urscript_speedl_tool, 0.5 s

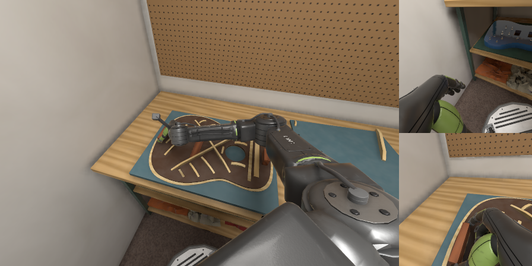R -171 518 501, -63 76 19, 29 0 96, 51, tips 15 2 125, 15 92 126, 6 45 62, -10 42 56, -22 42 51. L -254 659 -76, 37 92 11, 59 -14 -80, 96, tips 15 12 123, 21 -106 124, 4 -106 125, -13 -107 122, -28 -104 102. Base. Head -29 46. Camera 1432, 0 72 70, 100 0 0

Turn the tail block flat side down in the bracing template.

speedl(in_tool([-0.005, 0.002, 0.005, 0.00, 0.00, 0.00]), a=5) # right
rq_move(160) # right
set_thumb([0.000, 0.000, 0.000]) # right
set_index([0.000, 0.000, 0.000]) # right
set_middle([0.000, 0.000, 0.000]) # right
set_ring([0.000, 0.000, 0.000]) # right
set_little([0.000, 0.000, 0.000]) # right
speedl(in_tool([0.000, 0.000, 0.000, 0.00, 0.00, 0.00]), a=5) # left
rq_move(0) # left
set_thumb([0.000, 0.000, 0.000]) # left
set_index([0.000, 0.000, 0.000]) # left
set_middle([0.000, 0.000, 0.000]) # left
set_ring([0.000, 0.000, 0.000]) # left
set_little([0.000, 0.000, 0.000]) # left
set_base([0.000, 0.000, 0.000])
set_head([0.00, 0.00])
